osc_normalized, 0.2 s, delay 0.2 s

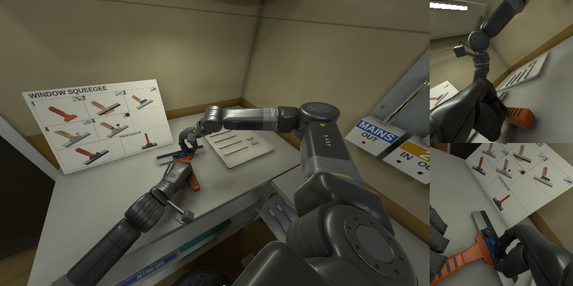R 532 -279 837, 0 0 -100, 93 36 0, 22, tips 15 28 124, 23 65 125, 6 65 125, -10 40 66, -21 39 60. L 421 -218 831, 32 -52 -79, -41 68 -61, 0, tips 21 -44 80, 17 -51 125, 6 -44 74, -10 -40 66, -22 -39 60. Base. Head -39 36. Camera 123 -57 1302, 55 -50 -67, -62 -78 8

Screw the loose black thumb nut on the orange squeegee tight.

[-0.002, 0.000, 0.000, -0.005, 0.008, -0.543, 0.95, 0.023, 0.198, -0.075, -0.012, -0.095, -0.029, -0.006, -0.091, -0.041, 0.000, 0.000, -0.019, 0.000, 0.000, -0.015, 0.000, 0.000, 0.000, 0.000, 0.000, 0.000, 1.00, 0.000, 0.000, 0.000, 0.000, 0.000, 0.000, 0.000, 0.000, 0.000, 0.000, 0.000, 0.000, 0.000, 0.000, 0.000, 0.000, 0.000, 0.000, 0.000, 0.000]
